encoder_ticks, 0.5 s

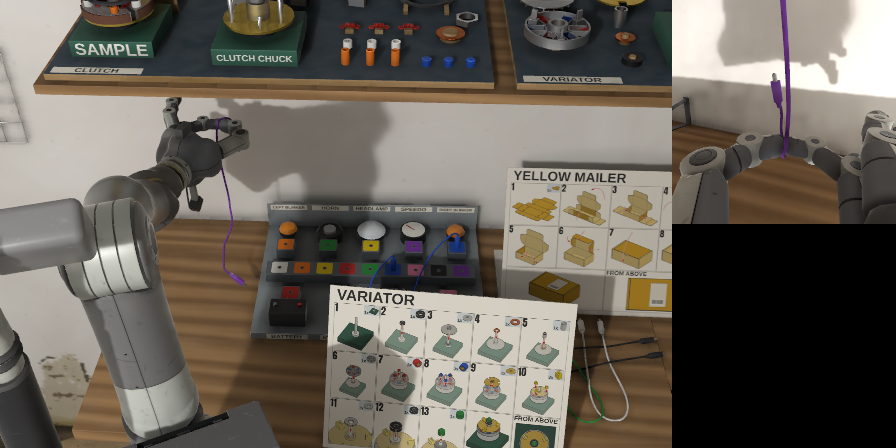R joints 48 -7 35 132 61 -47 -114, 597 -253 1303, 73 -68 -8, 68 73 -3, 0, tips 0 -11 158, 30 103 174, 0 6 160, -30 95 176. Torso joints 754. Base. Camera -694 62 2160, 71 -29 -64, -40 -92 -2
2596,1972,2449,3551,2747,1515,752,0,0,-11,158,30,103,174,0,6,160,-30,95,176,754,0,0,2048

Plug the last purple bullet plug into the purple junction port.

2563,2041,2454,3500,2607,1586,809,0,0,-1,153,30,108,170,0,-8,151,-30,95,176,754,0,0,2048
